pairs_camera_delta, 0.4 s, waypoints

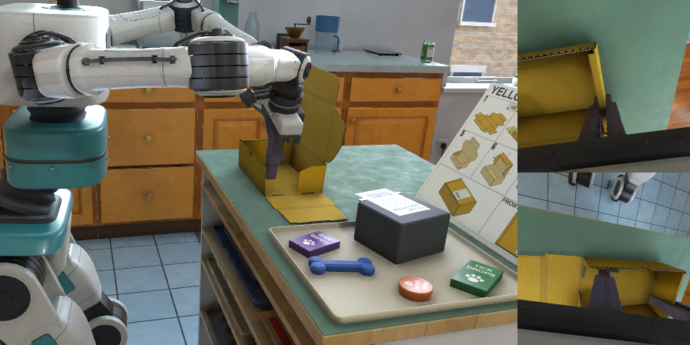R 25 0 1224, -15 80 58, -27 -59 76, 0. L 51 -43 1412, 20 90 38, -29 -32 90, 9. Base. Camera 433, 6 -95 -32

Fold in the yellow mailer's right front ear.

R: position x=-5 y=+0 z=+2 rotation rx=+0.1 ry=+0.0 rz=+0.1 grip=+1 | L: position x=-1 y=+4 z=+2 rotation rx=+0.0 ry=-0.1 rz=+0.2 grip=-3 | base forward=+0 left=+0 turn_left=+0.0
